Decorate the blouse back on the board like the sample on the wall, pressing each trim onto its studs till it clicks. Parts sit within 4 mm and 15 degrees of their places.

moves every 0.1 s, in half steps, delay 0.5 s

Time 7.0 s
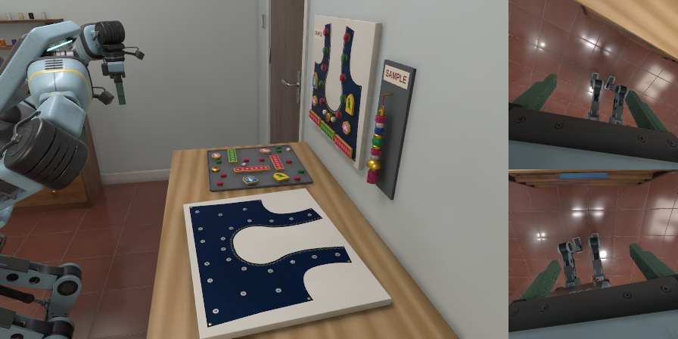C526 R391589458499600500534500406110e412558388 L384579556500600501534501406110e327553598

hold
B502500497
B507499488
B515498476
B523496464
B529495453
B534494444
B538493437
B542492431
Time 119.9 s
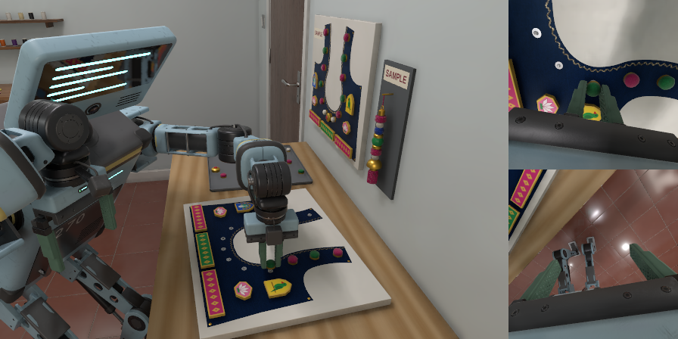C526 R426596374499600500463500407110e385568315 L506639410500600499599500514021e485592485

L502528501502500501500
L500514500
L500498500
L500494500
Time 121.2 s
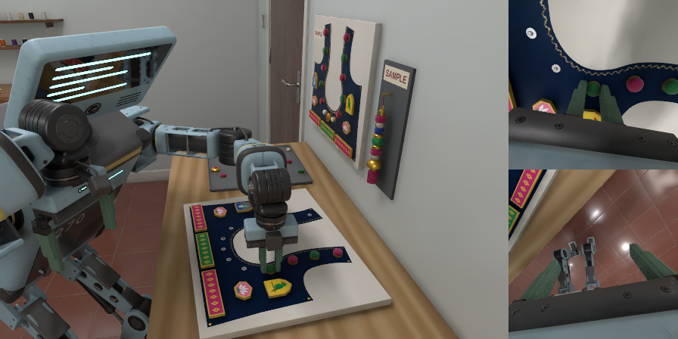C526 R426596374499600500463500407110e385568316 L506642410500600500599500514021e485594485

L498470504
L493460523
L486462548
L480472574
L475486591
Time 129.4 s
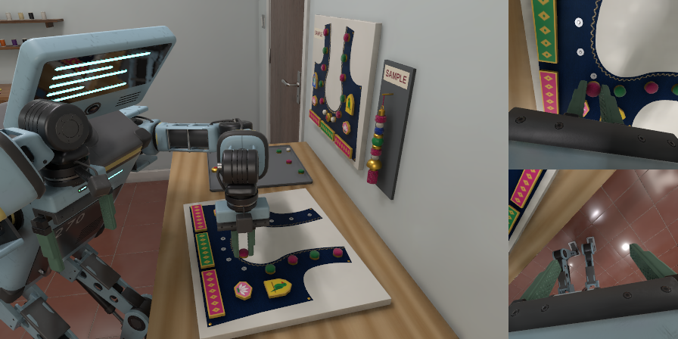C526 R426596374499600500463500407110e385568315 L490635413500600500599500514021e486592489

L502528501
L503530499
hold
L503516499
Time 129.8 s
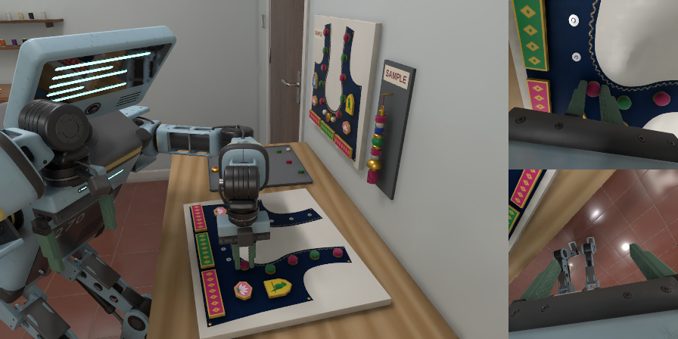C526 R426596374499600500463500407110e385568315 L491641413500600500599500514021e486595490

L503500499
L503498499
L503496499
hold
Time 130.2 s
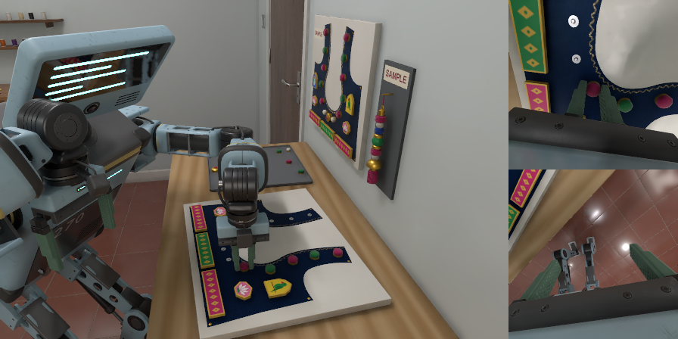C526 R425596375500600500463500407110e385568316 L490642413500600499599500514021e486595490

hold
hold
L503494499
hold
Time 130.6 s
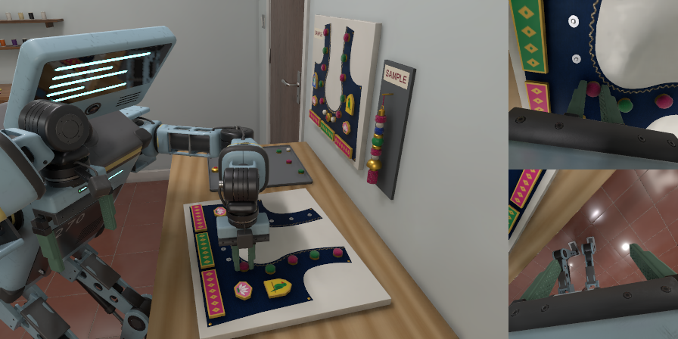C526 R426596374499600500463500407110e385568315 L490642413499600500599501514021e486595490

hold
L503494499501498498510
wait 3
L500492500
L498476499
L498464514500500500496
L499458539
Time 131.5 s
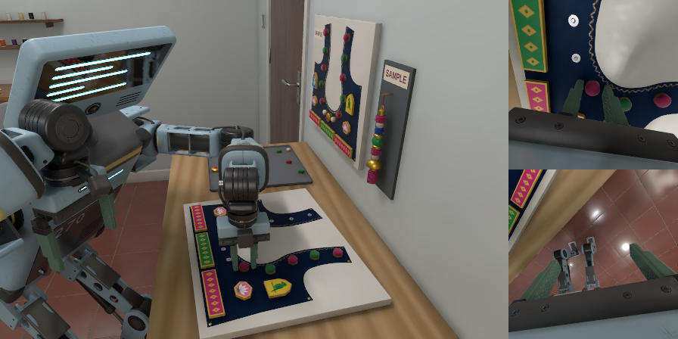C526 R426596374499600500463500407110e385568315 L491641413500600500599500515031e486595489

L499464565
L498480588
L498492603
L497498607499500502500e499500608
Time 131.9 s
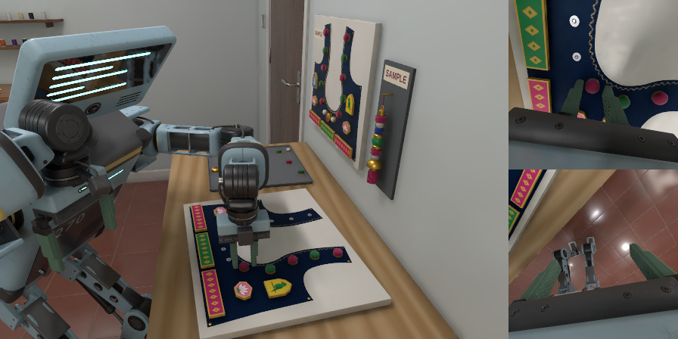C526 R426596374499600500463500407110e385568315 L491639413500600500599500515031e486593489

L497500607
L498500605
L498500605
L497500607
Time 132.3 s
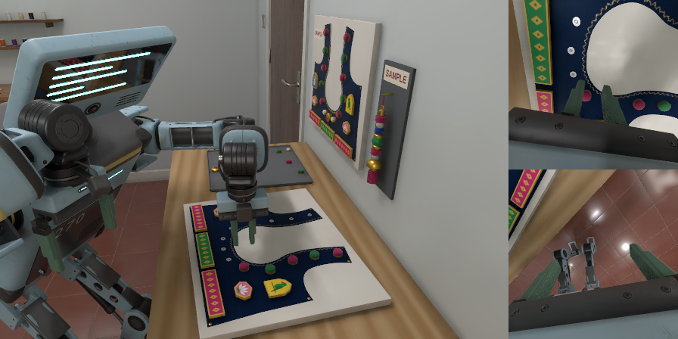C526 R426596374499600500463500407110e385568315 L490632426501600500599499515027e488591502

L497500607
L498502605
L500500604
L499500606e438496591
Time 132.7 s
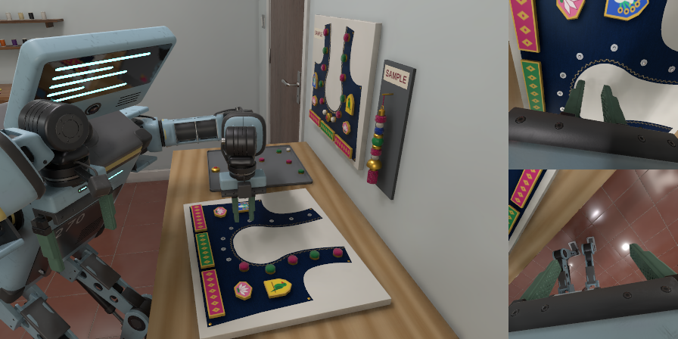C526 R426596374499600500463500407110e385568315 L490631450500600499599500515027e486592526

L497500607
L495500606
L497502607
L498500605
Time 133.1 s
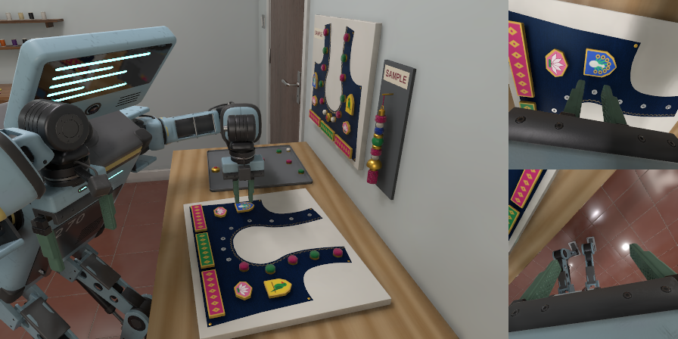C526 R426596374499600500463500407110e385568315 L490632473500600500599500515027e478593548

L498500605
L498500605500500500500
L498502605e417500544
L498506605e422502537
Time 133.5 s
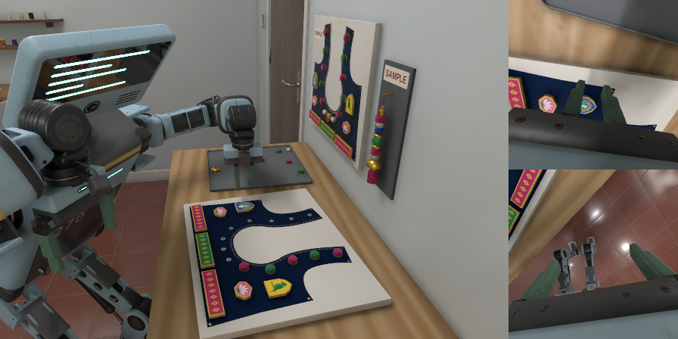C526 R426596374499600500463500407110e385567315 L489631497500600500599500515027e462593568

L498514605e422502531
L498520603e430500523
L497522601
L497520590
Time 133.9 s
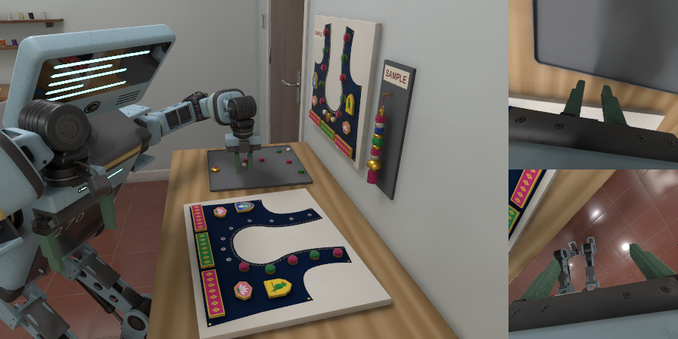C526 R426596374499600500463500407110e385568315 L489632523500600500599500515027e439593584

L498514573
L500506552
L500502532
L499500513
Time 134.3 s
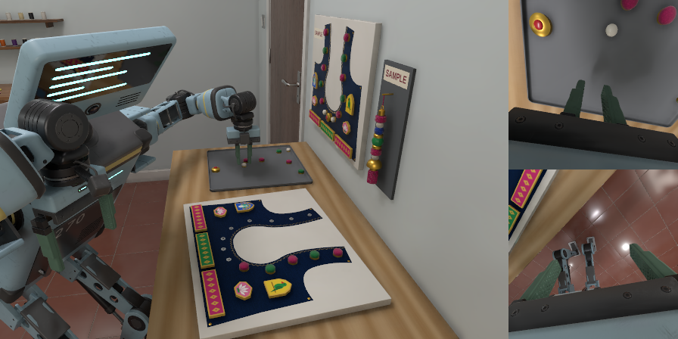C526 R426596374500600500463500407110e385568316 L489634544500600500599500515027e427593588

hold
hold
L499518502
L498534504
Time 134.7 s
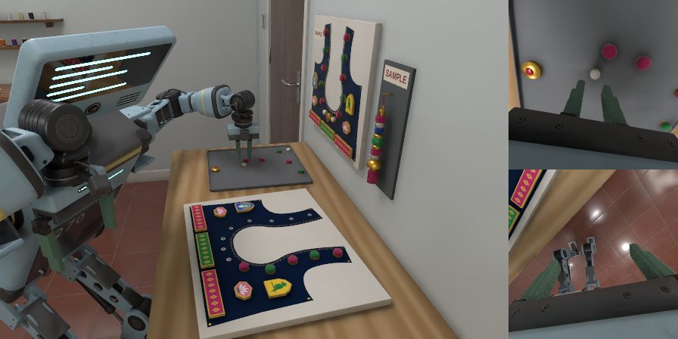C526 R426596374499600500463500407110e385568315 L488637560500600500599500515027e418592590

L498536504e493506501
L500532500
L500520500
L500510500
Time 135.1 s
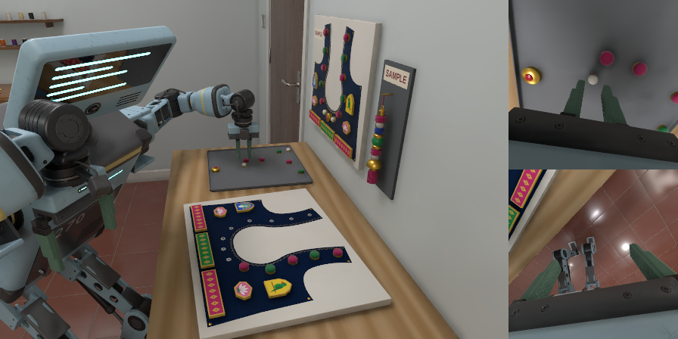C526 R426596374499600500463500407110e385568315 L488638562500600500599500515027e417592590

hold
hold
L500500500500500500472
hold
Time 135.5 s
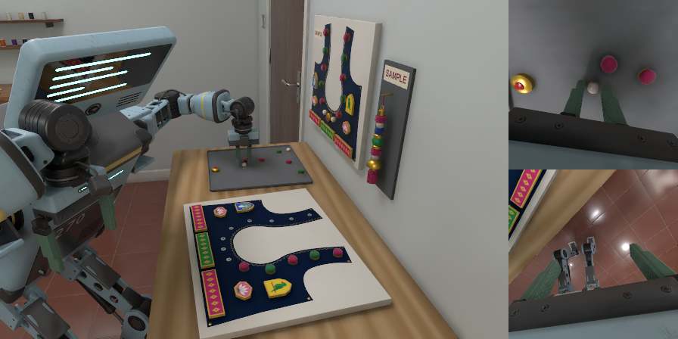C526 R426596374499600500463500407110e385568316 L488645562500600500599500515027e416592591

hold
hold
L500498500
L500486500
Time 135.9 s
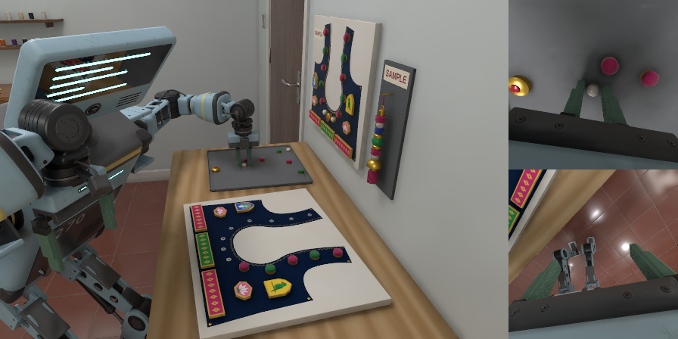C526 R426596374499600500463500407110e385568316 L488646562500600500599500515027e416592591

L499468497
L500450485
L499442467
L497450438
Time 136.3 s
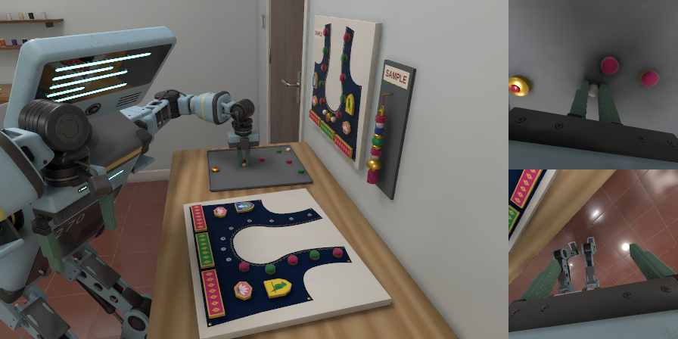C526 R426596374499600500463500407110e385568316 L488646562500600500599500515016e416592591

L498466415
L497482402
L495494396
L495500396
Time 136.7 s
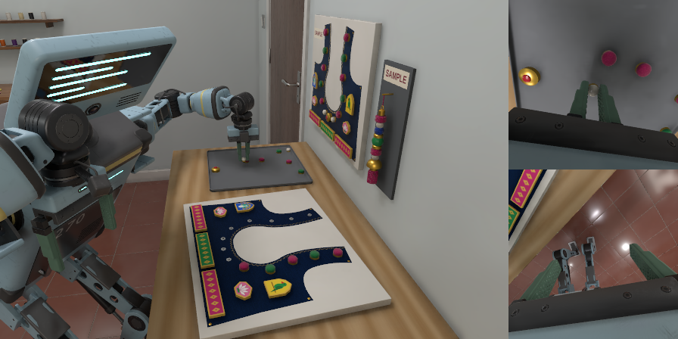C526 R426596374499600500463500407110e385568316 L488638560500600500599500515016e416592590

L497502397
L497500397
L497500397
L495500396e583500452
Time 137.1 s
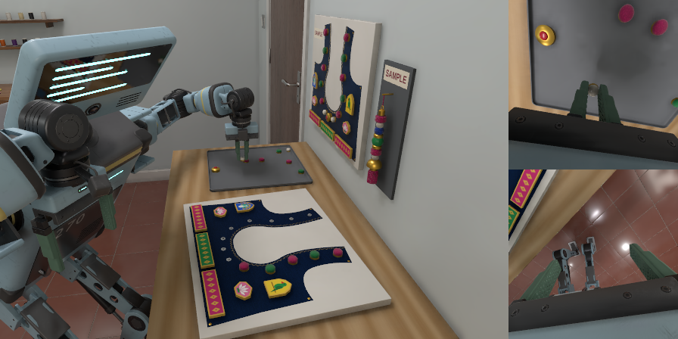C526 R426596374499600500463500407110e385568316 L487631541500600501599500515016e426592589

L496500399e581494445
L497500397
L495500396
L495498396
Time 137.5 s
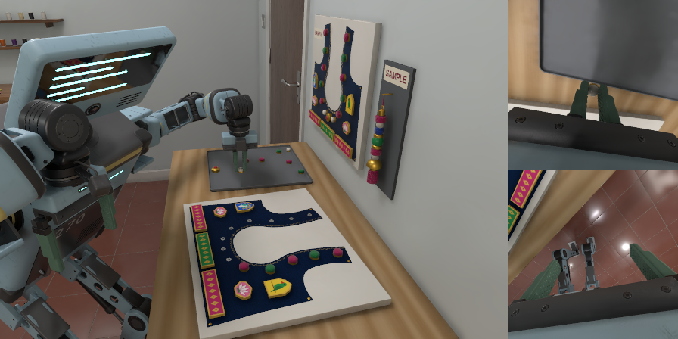C526 R426596374499600500463500407110e385568316 L486631515500600500599500515016e447594580

L497500397
L497500397e562494407
L495502396e554488406
L495500398
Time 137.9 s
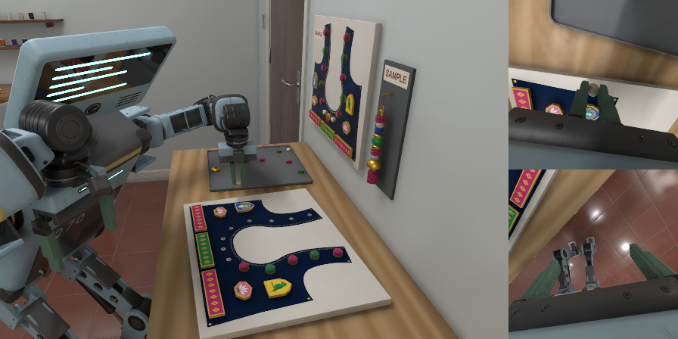C526 R426596374499600500463500407110e385568315 L485631495500600500599500515016e461593570

L495500396
L496500399
L496500399
L497500397
